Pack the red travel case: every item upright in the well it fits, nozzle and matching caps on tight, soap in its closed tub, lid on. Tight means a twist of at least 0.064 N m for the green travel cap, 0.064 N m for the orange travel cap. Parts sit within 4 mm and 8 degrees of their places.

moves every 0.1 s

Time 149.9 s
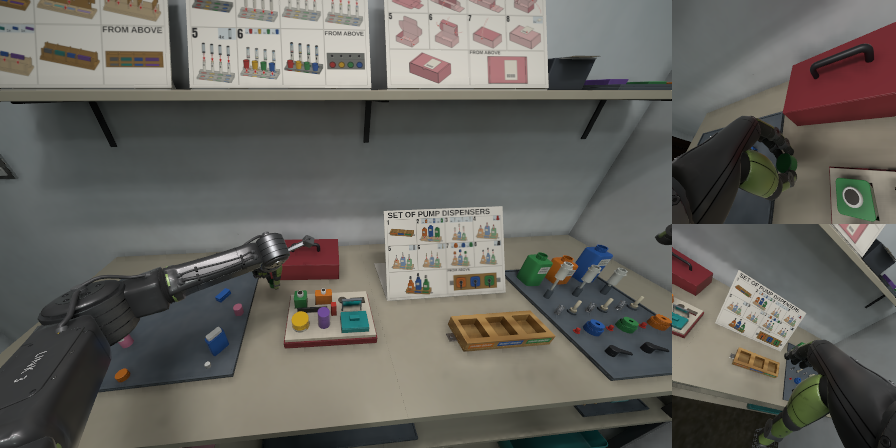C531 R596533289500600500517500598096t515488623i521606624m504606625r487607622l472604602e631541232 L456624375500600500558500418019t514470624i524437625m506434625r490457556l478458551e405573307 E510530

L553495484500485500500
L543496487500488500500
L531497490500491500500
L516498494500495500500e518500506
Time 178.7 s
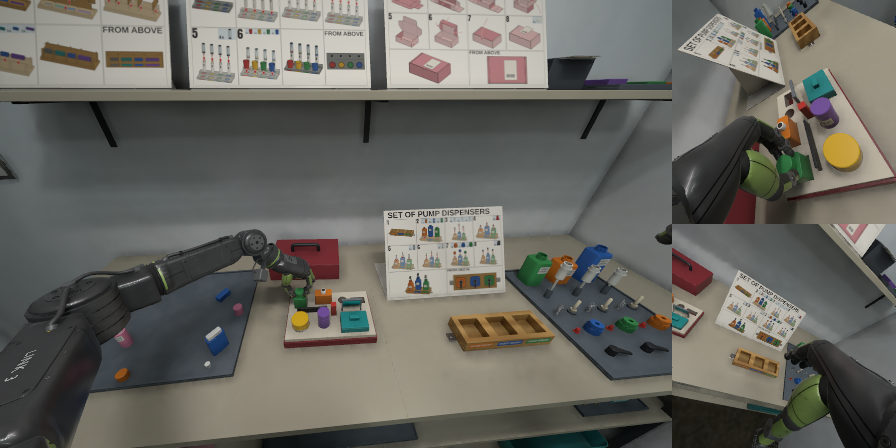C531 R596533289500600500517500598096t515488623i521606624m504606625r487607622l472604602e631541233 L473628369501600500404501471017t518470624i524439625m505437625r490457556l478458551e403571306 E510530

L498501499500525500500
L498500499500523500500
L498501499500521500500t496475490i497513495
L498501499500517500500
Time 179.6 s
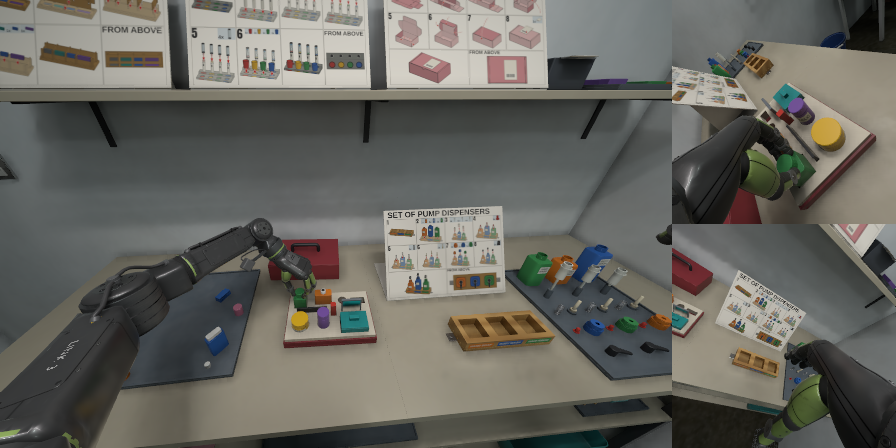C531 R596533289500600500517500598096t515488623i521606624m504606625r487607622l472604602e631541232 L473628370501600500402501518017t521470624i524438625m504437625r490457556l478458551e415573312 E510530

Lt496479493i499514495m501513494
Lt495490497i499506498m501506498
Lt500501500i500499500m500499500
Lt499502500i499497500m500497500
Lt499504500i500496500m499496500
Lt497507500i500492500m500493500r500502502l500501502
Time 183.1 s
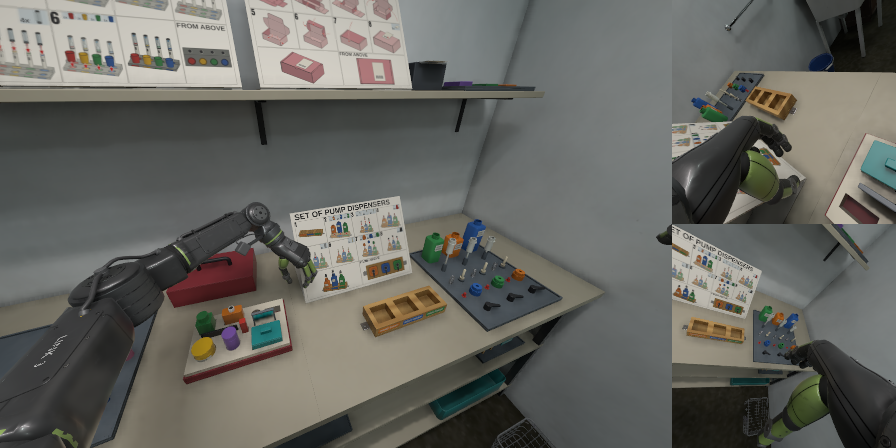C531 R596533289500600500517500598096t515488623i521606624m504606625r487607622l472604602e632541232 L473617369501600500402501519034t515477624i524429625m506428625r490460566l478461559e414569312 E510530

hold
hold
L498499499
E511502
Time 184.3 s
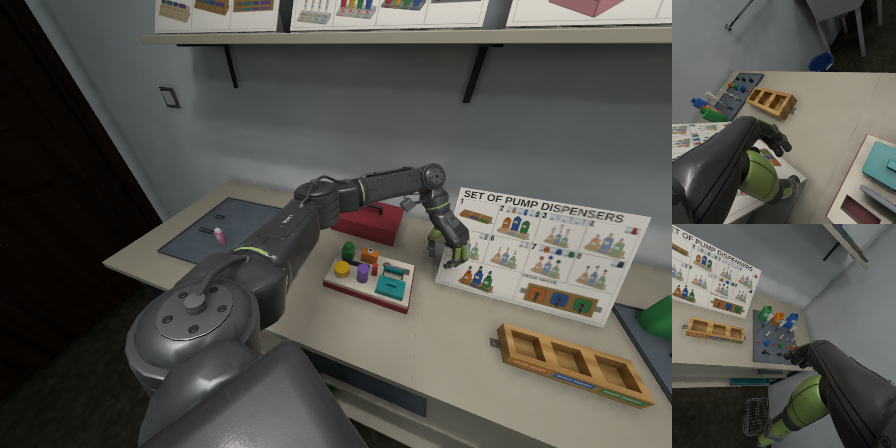C540 R612530208500600500580500560096t515488623i521606624m504606625r487607622l472604602e600537142 L577613351500600499441501581034t515477624i524429625m506428625r490460566l478461559e495565350 E553539

hold
hold
hold
hold
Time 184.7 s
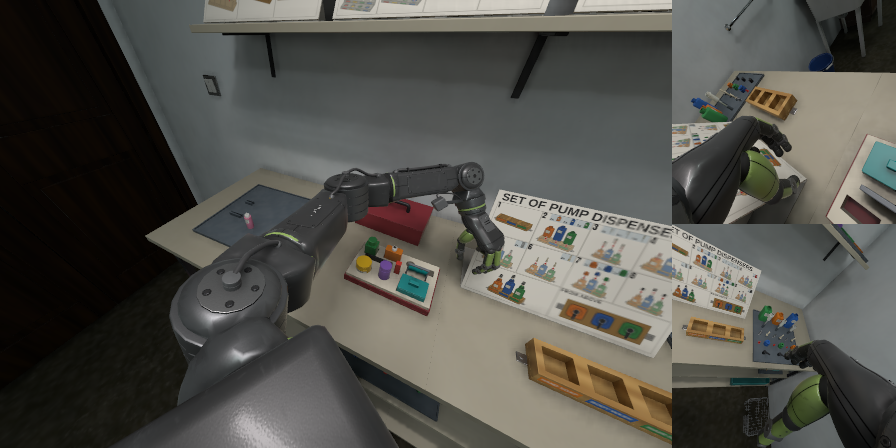C541 R610529199500600500585500553096t515488623i521606624m504606625r487607622l472604602e592537135 L587613344500600499448501585034t515477624i524429625m506428625r490460566l478461559e505565350 E558540

hold
hold
L487500508500495500500t500508500i500492500m500493500
L475501517500490500500t500509500i500491500m500491500
L462502527500485500500m500493500
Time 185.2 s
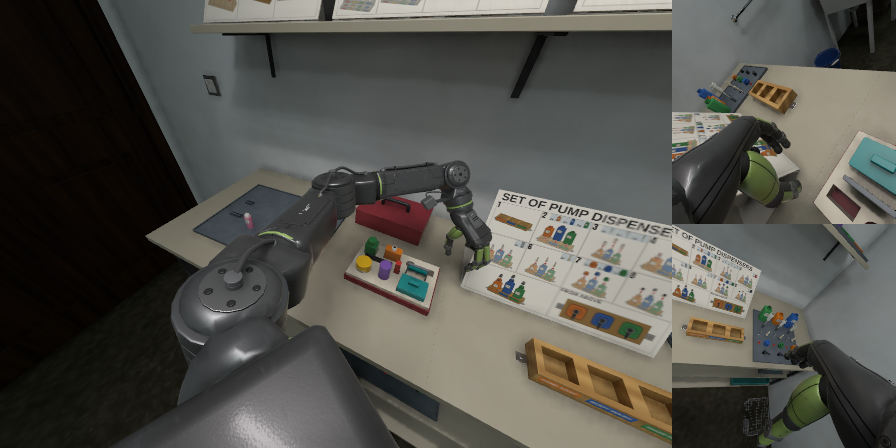C541 R610529199500600500585500553096t515488623i521606624m504606625r487607622l472604602e591537135 L582613348500600500442500581046t515483624i524422625m506422625r490460566l478461559e498565352 E558540

L454503533500481500500
L449503537500479500500e442496509
L448504537500479500500e442493504
L449504536500478500500e446493500
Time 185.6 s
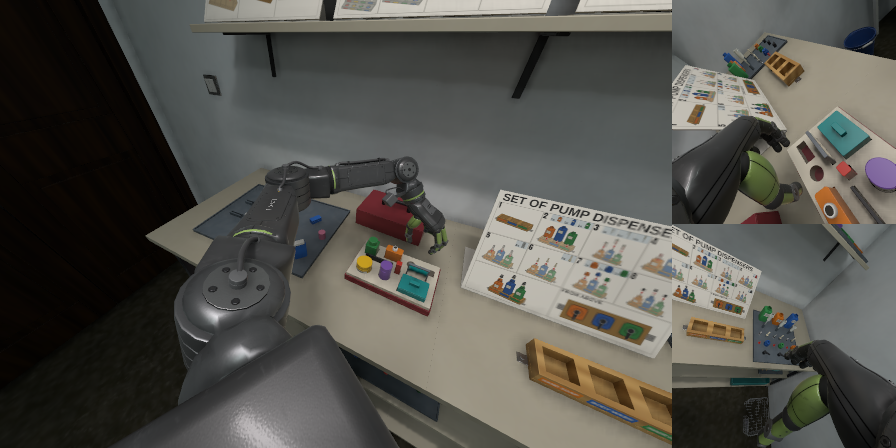C541 R610529199500600500585500553096t515488623i521606624m504606625r487607622l472604602e592537134 L559616365500600500418500557051t515486624i524420625m506420625r490460566l478461559e474564356 E558540

L449504536500478500500
L448504537500478500500
L448503537500479500500
L448503537500479500500
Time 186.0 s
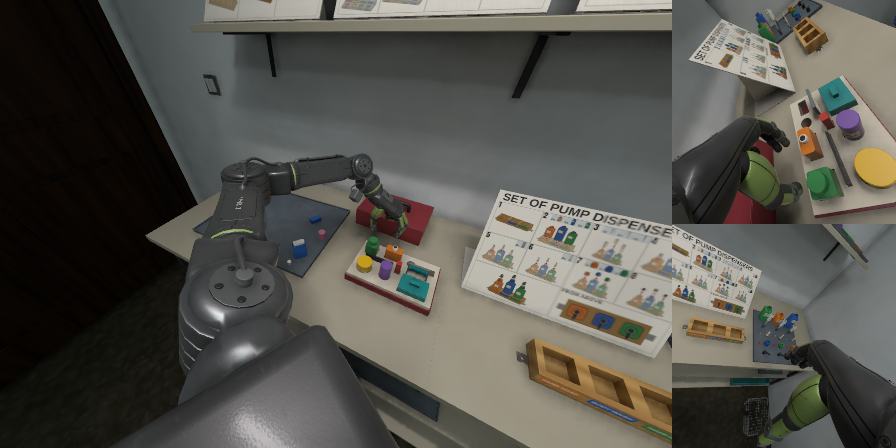C541 R610529199500600500585500553096t515488623i521606624m504606625r487607622l472604602e592537135 L537617382500600500404500526051t515486624i524420625m506420625r490460566l478461559e453560353 E558540

L449503537500478500500
L449504536500478500500
L449503536500478500500
L449503536500479500500
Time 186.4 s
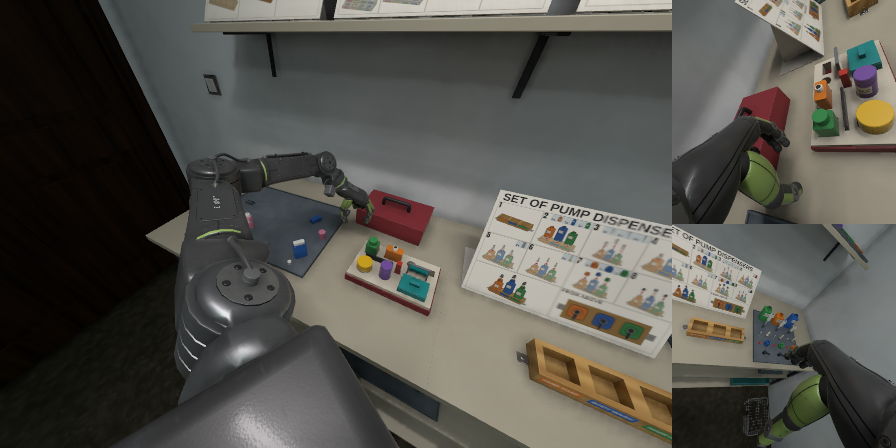C541 R611529199500600500585500553096t515488623i521606624m504606625r487607622l472604602e593537135 L517619396501600499400501497051t515486624i524420625m506420625r490460566l478461559e440556349 E558540

L449504536501479500500
L449506536501478501500
L449508536500478501500
L451512534500480500500
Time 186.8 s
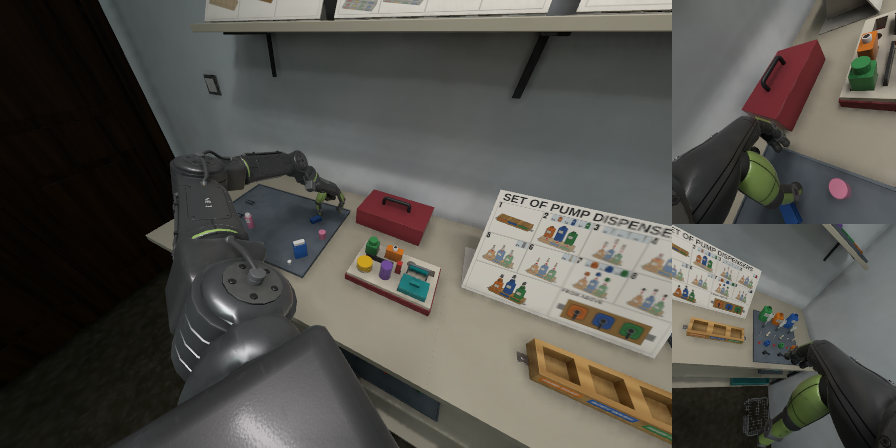C541 R611529199500600500585500553096t515488623i521606624m504606625r487607622l472604602e593537135 L493623415500600499408500461051t515486624i524420625m506420625r490460566l478461559e435553346 E558540

L455517531501481500500
L468521523501486501500
L481522513500492501500
L492514505
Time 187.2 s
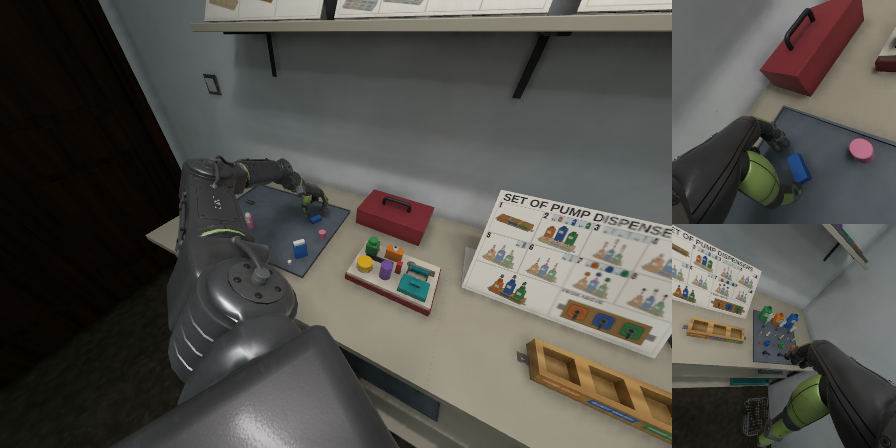C541 R611529199500600500585500553096t515488623i521606624m504606625r487607622l472604602e593537135 L480632424500600499416500445051t515486624i524420625m506420625r490460566l478461559e437556347 E558540

L498503501501499500500
hold
hold
hold
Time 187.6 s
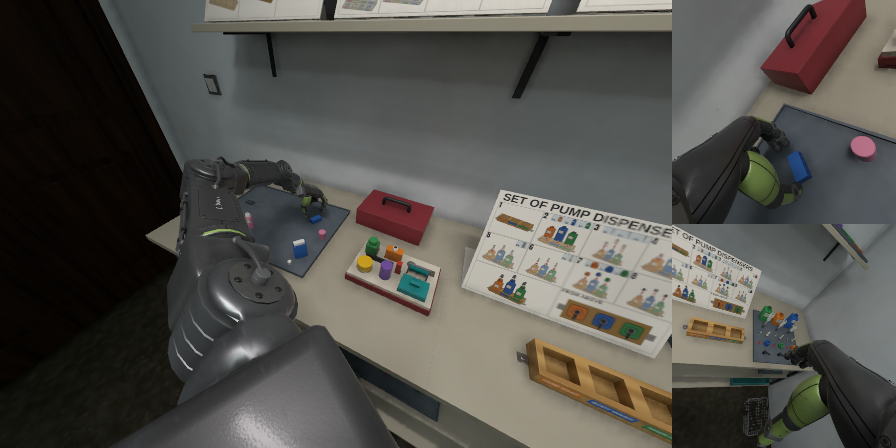C541 R611529199500600500585500553096t515488623i521606624m504606625r487607622l472604602e593537135 L480633424500600500417500445051t515486624i524420625m506420625r490460566l478461559e437556347 E558540

hold
L502499498
L502498497
hold
L500498499
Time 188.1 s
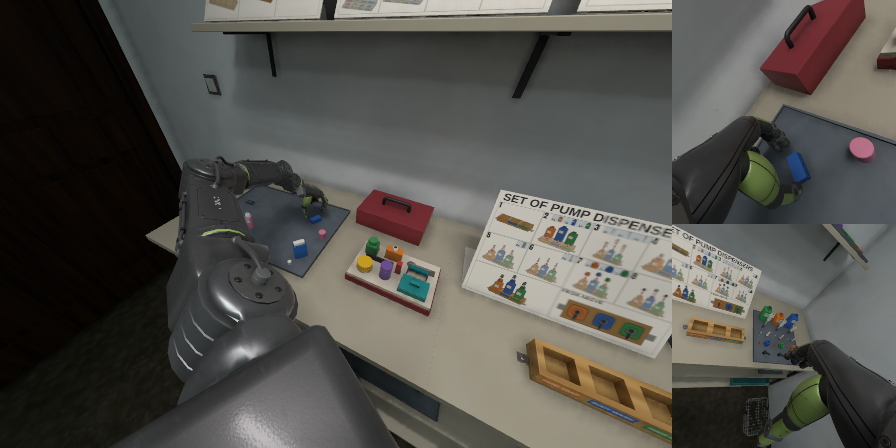C541 R611529199500600500585500553096t515488623i521606624m504606625r487607622l472604602e593537135 L480633424500600500417500445051t515486624i524420625m506420625r490460566l478461559e437556347 E558540

hold
hold
L500507499
L500515498
L500516498
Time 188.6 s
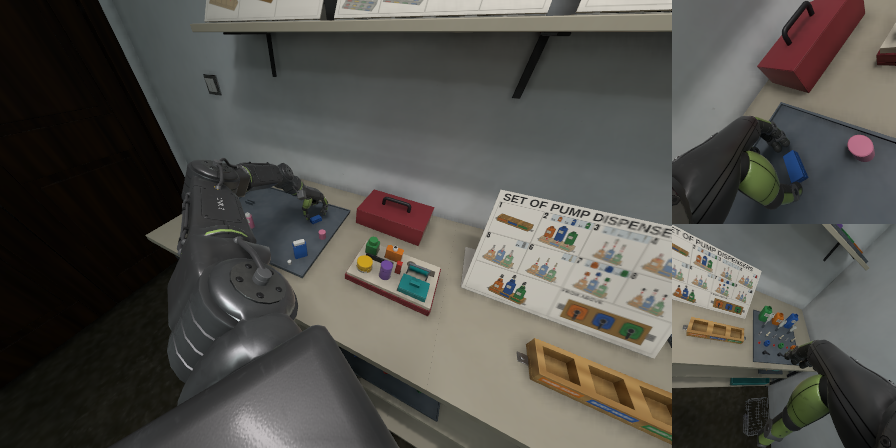C541 R611529199500600500585500553096t515488623i521606624m504606625r487607622l472604602e593537135 L481636424500600500417500445051t515486624i524420625m506420625r490460566l478461559e438557348 E558540

L500512498
L500506499
hold
hold
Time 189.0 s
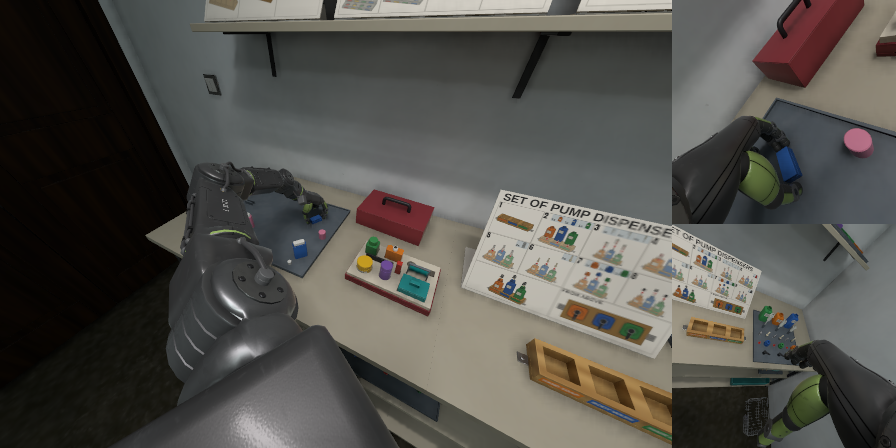C541 R611529199500600500585500553096t515488623i521606624m504606625r487607622l472604602e593537135 L481640423500600500417500445051t515486624i524420625m506420625r490460566l478461559e439559348 E558540

Lt500494500i500505500m500505500
hold
Li500505500m500505500
Lt500496500i500505500m500505500
Lt500501500i500499500m500501500
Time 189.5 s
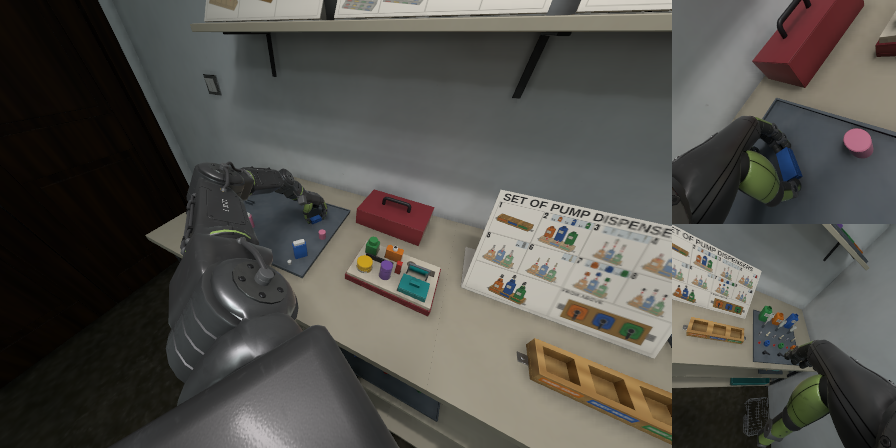C541 R611529199500600500585500553096t515488623i521606624m504606625r487607622l472604602e593537135 L481640423500600500417500445041t515482624i524426625m506425626r490460566l478461559e439559348 E558540

Lt500493499i500502500m500503499
Lt501485497i499505499m500505498r500500497l501500498
Lt501481496i499509498m500508497
Lr500500497l501499497
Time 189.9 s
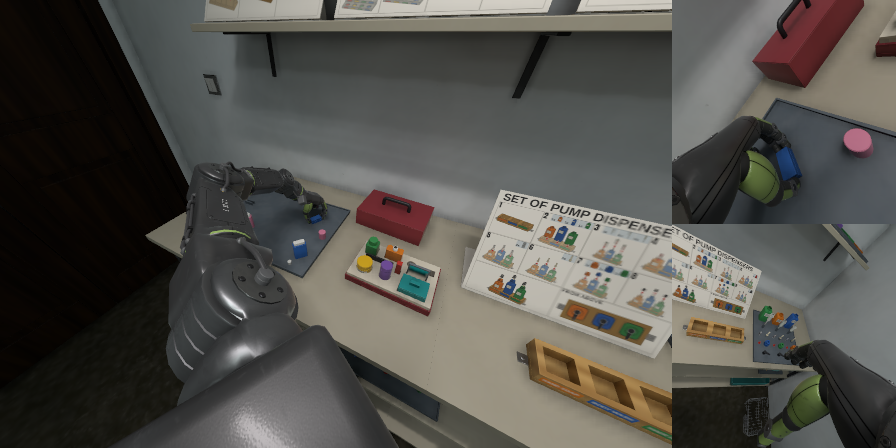C541 R611529199500600500585500553096t515488623i521606624m504606625r487607622l472604602e593537135 L481640423500600500417500445039t515480624i523426625m507426625r490460563l479461557e439559348 E558540

Lt501482496i499510498m499510497r500500497
Lm499509498l501500498
Lr500500497l500500498
Ll500500498
L501496498r500499497l500500498
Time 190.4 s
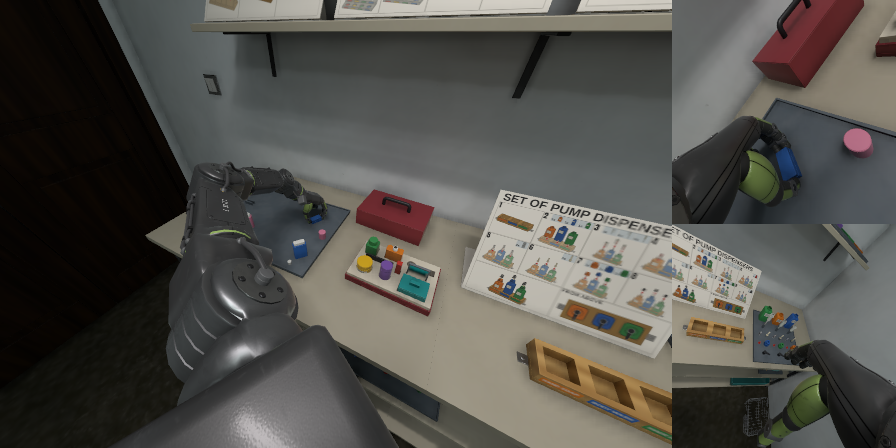C541 R611529199500600500585500553096t515488623i521606624m504606625r487607622l472604602e593537135 L481640423500600500417500445039t515480624i523426625m506426625r490460560l479460554e439559348 E558540

L500483496
L498469491500501500500r500499498l500499498
L495460476500503500500
L492460459500506500500e462470474
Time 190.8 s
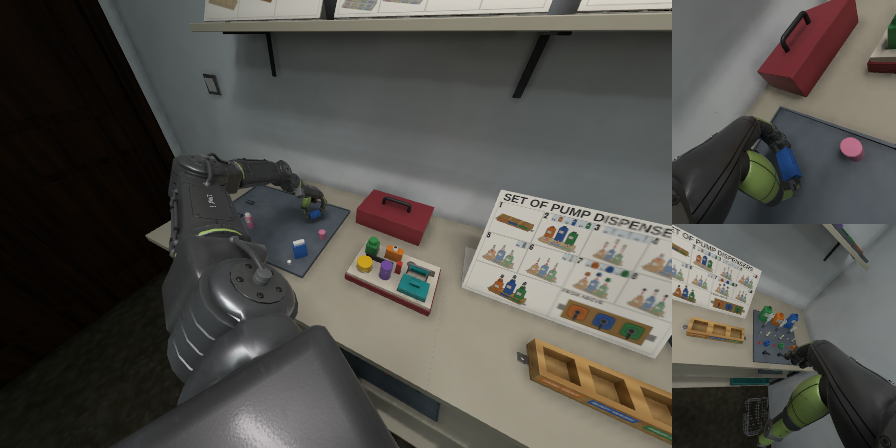C541 R611529199500600500585500553096t515488623i521606624m504606625r487607622l472604602e593537134 L480629418500600500415500447039t515480624i523426625m506426625r490459557l478459552e432551344 E558540

L489470446500507500500r500499499l500499499e460472467
L487483439500508500500e464473464
L487492437499509500500
L488495440498508500500r499498499
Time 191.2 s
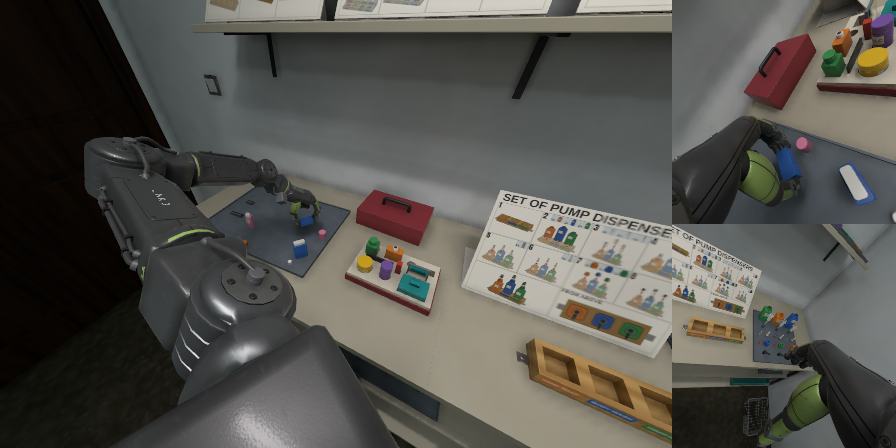C541 R611529199500600500585500553096t515488623i521606624m504606625r487607622l472604602e593537135 L475621398500600501410500455039t515480624i523426625m506426625r490458556l478458551e416539329 E558540

L490497450499507500500
L493498463499505500500
L497499479
hold
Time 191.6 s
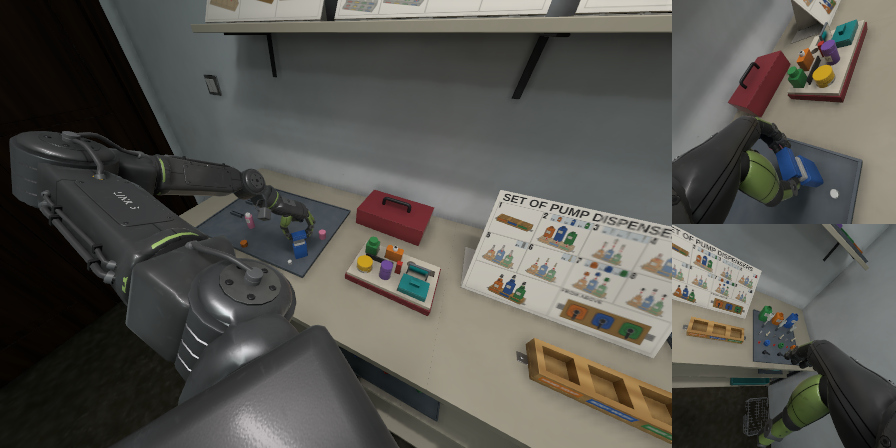C541 R611529199500600500585500553096t515488623i521606624m504606625r487607622l472604602e593537135 L471619378500600500407500463039t515480624i523426625m506426625r489457556l478458551e410534319 E558540

hold
hold
L500499500
hold
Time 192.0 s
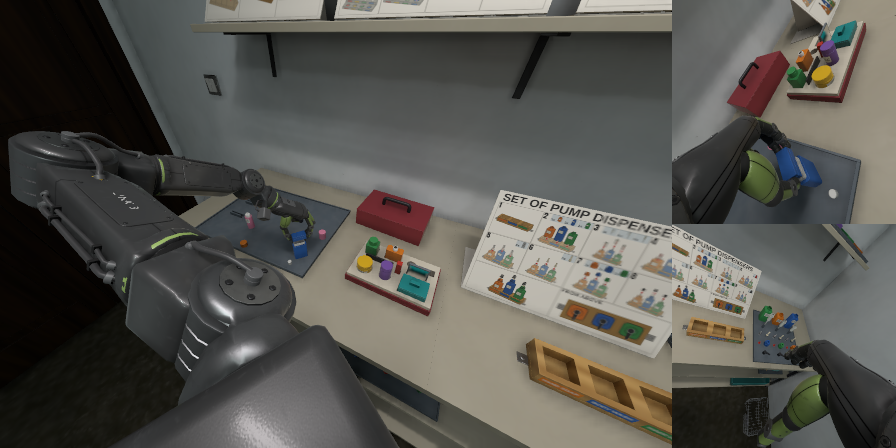C541 R611529199500600500585500553096t515488623i521606624m504606625r487607622l472604602e593537135 L471619378500600499407500463039t515480624i523426625m506426625r489457556l478458551e410534319 E558540

L500501499500501499500
L499505499
L499507499
L500505500
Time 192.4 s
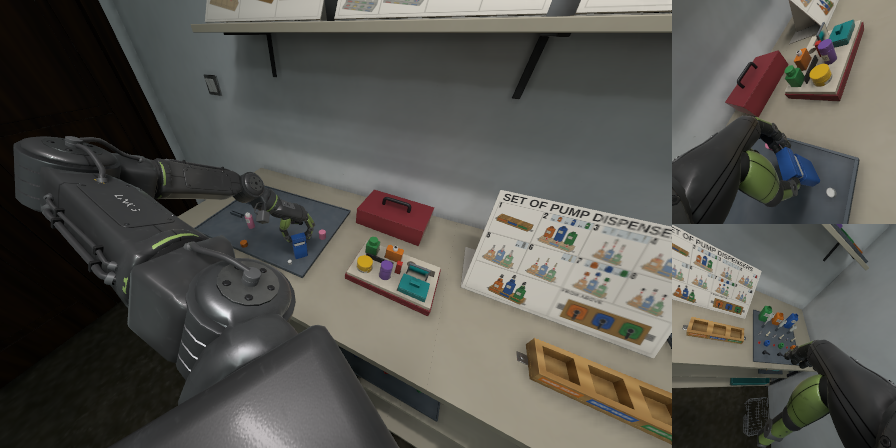C541 R611529199500600500585500553096t515488623i521606624m504606625r487607622l472604602e593537135 L471621378501600499407500464039t515480624i523426625m506426625r489457556l478458551e410536319 E558540

L500504500
L500503500
L501503499
L501504499
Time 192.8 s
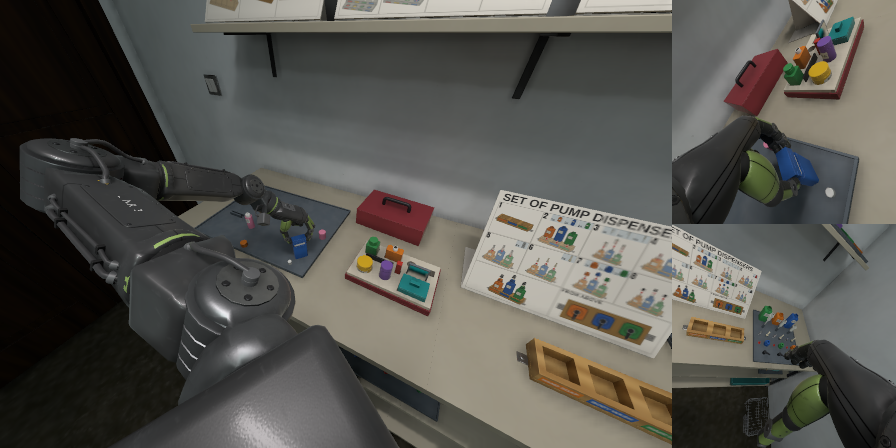C541 R611529199500600500585500553096t515488623i521606624m504606625r487607622l472604602e593537135 L471623378501600499407500464039t515480624i523426625m506426625r489457556l478458551e410537320 E558540

L500504499
L500503500
hold
hold
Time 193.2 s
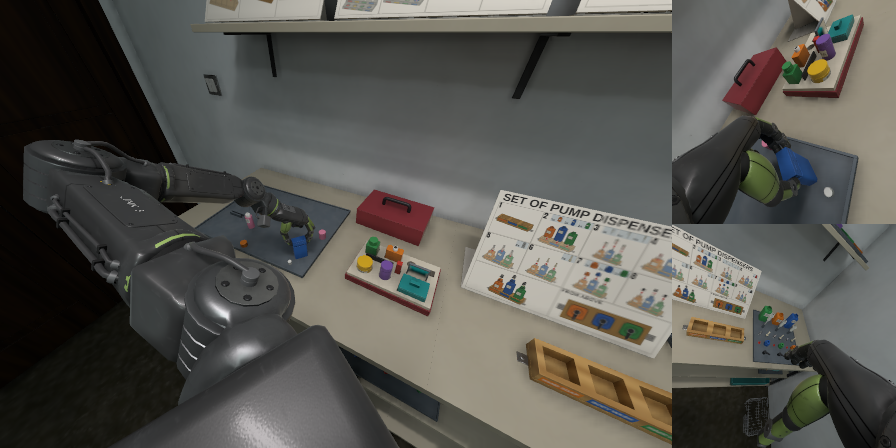C541 R611529199500600500585500553096t515488623i521606624m504606625r487607622l472604602e593537135 L471625378501600499407500464039t515480624i523426625m506426625r489457556l478458551e410537320 E558540

hold
L501502499t501476494i499512498m500512497
L501506499t501475494
L500508500
L500510500
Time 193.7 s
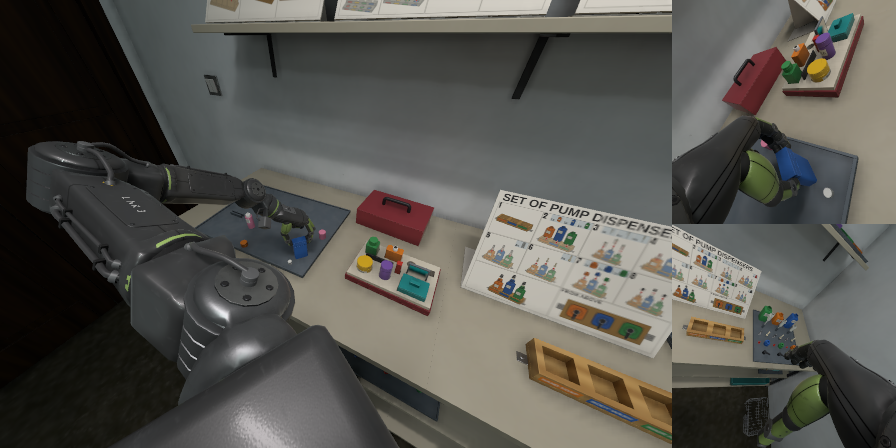C541 R611529199500600500585500553096t515488623i521606624m504606625r487607622l472604602e593537135 L471626378501600500407501464038t514480624i523427625m506426625r489457556l478458551e410538321 E558540

hold
Lt503474494i499512498
L499503500
L499498500
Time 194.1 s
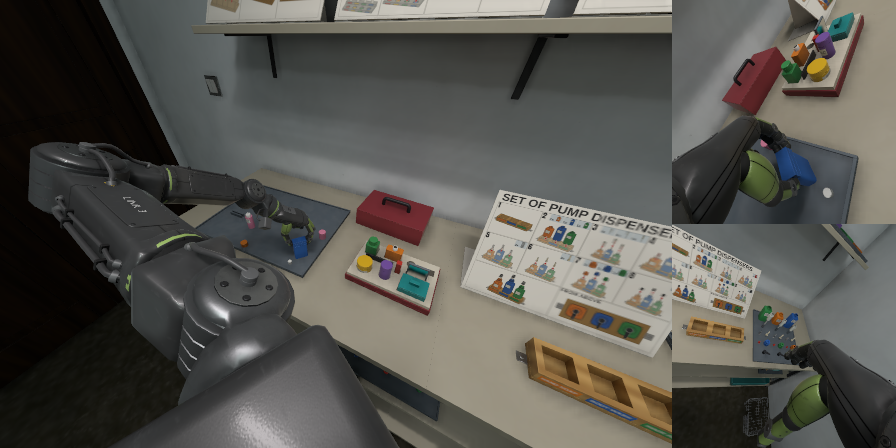C541 R611529199500600500585500553096t515488623i521606624m504606625r487607622l472604602e593537136 L471626378501600500407501464038t514480624i523426625m506426625r489457556l478458551e410538321 E558540

L500494500
L500490500t502475493m500513496
L500491499
hold
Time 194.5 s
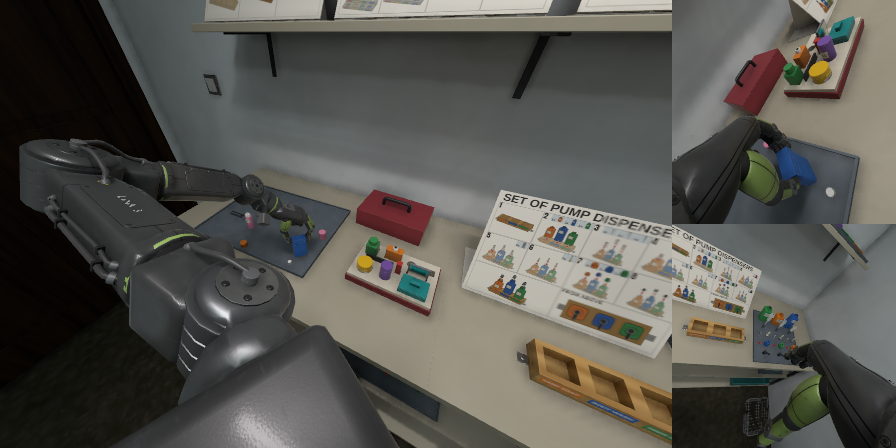C541 R611529199500600500585500553096t515488623i521606624m504606625r487607622l472604602e593537135 L471623378501600499407500464038t515479624i523426625m507426625r489457556l478458551e410537319 E558540

hold
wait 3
L501499500
hold
L500499500
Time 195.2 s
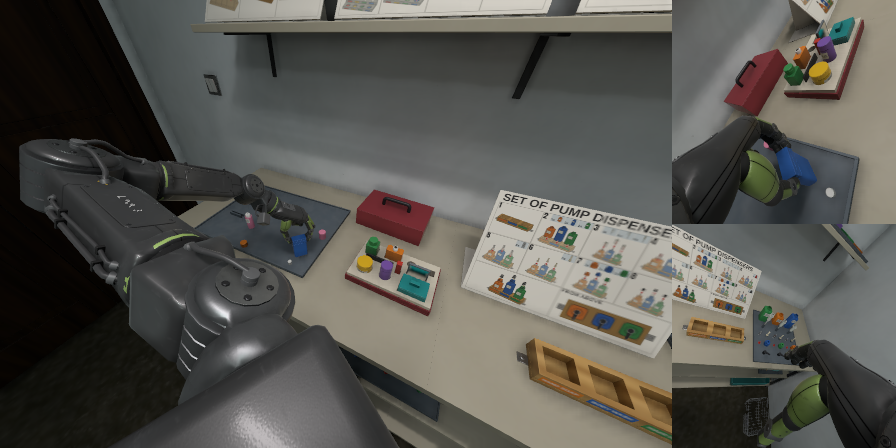C541 R611529199500600500585500553096t515488623i521606624m504606625r487607622l472604602e593537135 L471623378501600499407500464038t515479624i524426625m507426625r489457556l478458551e410537320 E558540

hold
hold
hold
L503484499
L508468498500502500500
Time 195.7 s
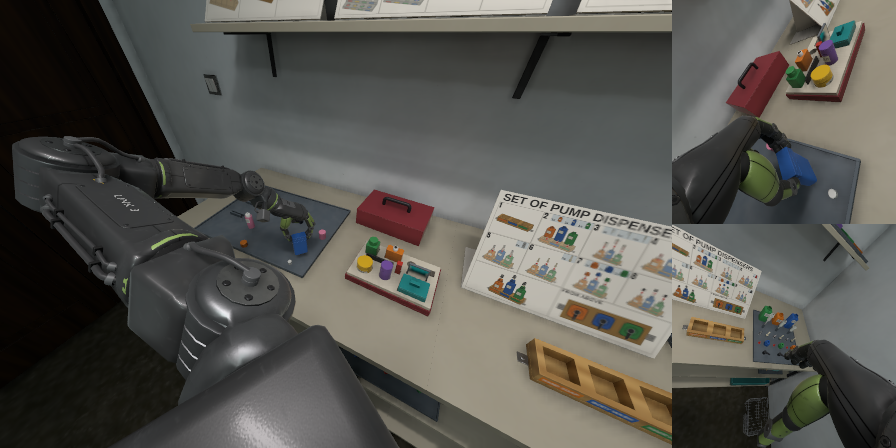C541 R611529199500600500585500553096t515488623i521606624m504606625r487607622l472604602e593537135 L471621378501600499407500464038t515479624i524426625m507426625r489457556l478458551e410536319 E558540

L520459495500505500500e504483498
L534458492500508500500
L546466489499512500500
L555476487499514500500
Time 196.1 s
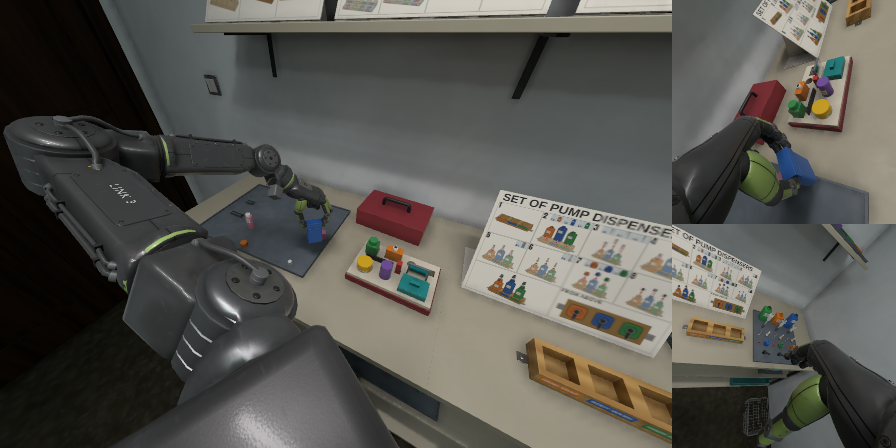C541 R611529199500600500585500553096t515488623i521606624m504606625r487607622l472604602e593537135 L487603374500600499402500479038t515479624i524426625m507426625r489457556l478458551e413530321 E558540

L560486487500515499500
L561493487500516499500
L561497486500516499500
L561498486500516499500
